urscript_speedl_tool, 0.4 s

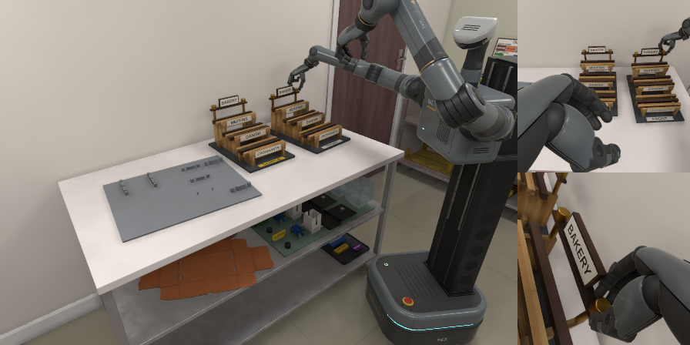R 200 510 1920, -4 100 1, -99 -4 16, 20, tips 17 30 123, 25 66 124, 6 66 125, -13 41 66. L 315 206 1161, 37 85 38, 82 -10 -57, 29, tips 17 -24 123, 26 -70 125, 6 -70 124, -15 -70 121. Base. Camera 728, -1 48 88, 100 3 0

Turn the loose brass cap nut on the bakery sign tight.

speedl(in_tool([0.002, 0.001, 0.001, 0.01, -0.07, 1.52]), a=5) # right
rq_move(251) # right
set_thumb([0.005, 0.037, -0.012]) # right
set_index([-0.003, -0.016, -0.004]) # right
set_middle([0.000, -0.015, -0.007]) # right
set_ring([0.000, 0.000, -0.006]) # right
speedl(in_tool([0.000, 0.000, 0.000, 0.00, 0.00, 0.00]), a=5) # left
rq_move(178) # left
set_thumb([0.000, 0.000, 0.000]) # left
set_index([0.000, 0.000, 0.000]) # left
set_middle([0.000, 0.000, 0.000]) # left
set_ring([0.000, 0.000, 0.000]) # left
set_base([0.000, 0.000, 0.000])
